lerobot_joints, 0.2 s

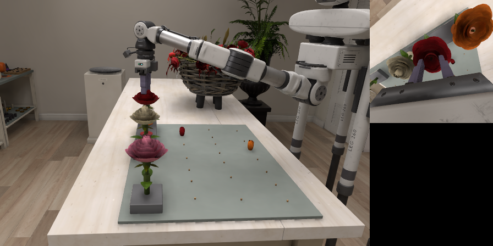R joints -11 107 86 54 -102 -103 -17, 853 -194 1128, 0 0 -100, -48 -88 0, 38. Torso joints 671. Base. Camera 1036 895 1381, -29 -90 -33, -96 29 4
{"j1.pos": -10.9, "j2.pos": 107.3, "j3.pos": 85.6, "j4.pos": 54.2, "j5.pos": -101.8, "j6.pos": -103.3, "j7.pos": -16.9, "grip.pos": 34, "t1.pos": 670.7, "forward.pos": 0.0, "left.pos": 0.0, "turn_left.pos": 0.0}

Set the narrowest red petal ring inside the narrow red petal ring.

{"j1.pos": -10.9, "j2.pos": 107.3, "j3.pos": 85.6, "j4.pos": 54.2, "j5.pos": -101.8, "j6.pos": -103.3, "j7.pos": -16.9, "grip.pos": 41, "t1.pos": 670.8, "forward.pos": 0.0, "left.pos": 0.0, "turn_left.pos": 0.0}
